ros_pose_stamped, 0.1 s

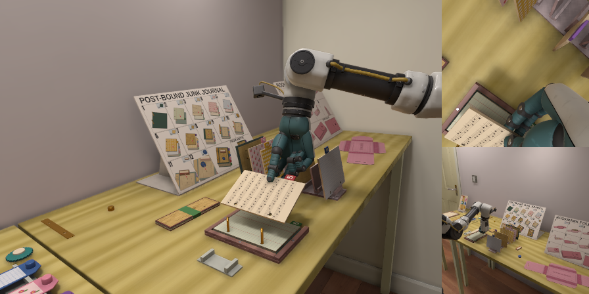R 535 -196 874, 28 78 -56, -18 -53 -83, 0, tips 15 41 124, 24 53 126, 6 54 125, -10 43 55, -22 42 50. Base. Camera 437 377 1092, 33 -91 -25, -94 -32 -5
pose: {position: {x: 0.5353, y: -0.1965, z: 0.8736}, orientation: {x: -0.870, y: 0.148, z: -0.081, w: 0.462}}
gripper: {position: 0.0000}
thumb: {thumb_x: 0.0149, thumb_y: 0.0411, thumb_z: 0.1239}
index: {index_x: 0.0240, index_y: 0.0525, index_z: 0.1257}
middle: {middle_x: 0.0061, middle_y: 0.0537, middle_z: 0.1248}
ring: {ring_x: -0.0102, ring_y: 0.0429, ring_z: 0.0554}
little: {little_x: -0.0221, little_y: 0.0416, little_z: 0.0505}
base: {forward: 0.0000, left: 0.0000, turn_left: 0.000}

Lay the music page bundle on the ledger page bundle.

pose: {position: {x: 0.5368, y: -0.1927, z: 0.8695}, orientation: {x: -0.858, y: 0.153, z: -0.081, w: 0.484}}
thumb: {thumb_x: 0.0220, thumb_y: 0.0832, thumb_z: 0.0973}
index: {index_x: 0.0174, index_y: 0.0293, index_z: 0.1130}
middle: {middle_x: 0.0044, middle_y: 0.0329, middle_z: 0.1108}
ring: {ring_x: -0.0106, ring_y: 0.0424, ring_z: 0.0558}
little: {little_x: -0.0216, little_y: 0.0416, little_z: 0.0509}
